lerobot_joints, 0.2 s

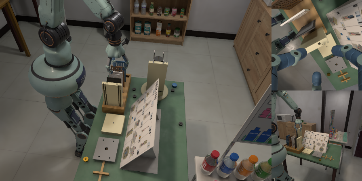R joints 16 4 126 2 45 42, 341 -99 340, 0 0 -100, 51 -86 0, 53, tips 0 -28 147, 33 19 147, -32 19 147. Torso joints 315. Base. Camera 542 -928 1041, -8 69 -72, 99 14 3
{"j1.pos": 16.4, "j2.pos": 4.0, "j3.pos": 126.2, "j4.pos": 1.9, "j5.pos": 45.3, "j6.pos": 41.8, "grip.pos": 37, "thumb_x.pos": 0.0, "thumb_y.pos": -28.3, "thumb_z.pos": 146.6, "index_x.pos": 32.7, "index_y.pos": 18.8, "index_z.pos": 146.5, "middle_x.pos": -32.4, "middle_y.pos": 18.8, "middle_z.pos": 146.8, "t1.pos": 314.6, "forward.pos": 0.0, "left.pos": 0.0, "turn_left.pos": 0.0}

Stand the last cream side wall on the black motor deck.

{"j1.pos": 19.4, "j2.pos": 4.8, "j3.pos": 130.0, "j4.pos": 2.4, "j5.pos": 40.7, "j6.pos": 58.7, "grip.pos": 37, "thumb_x.pos": 0.0, "thumb_y.pos": -28.3, "thumb_z.pos": 146.6, "index_x.pos": 32.8, "index_y.pos": 19.0, "index_z.pos": 146.7, "middle_x.pos": -32.3, "middle_y.pos": 18.8, "middle_z.pos": 147.1, "t1.pos": 314.6, "forward.pos": 0.0, "left.pos": 0.1, "turn_left.pos": 0.0}
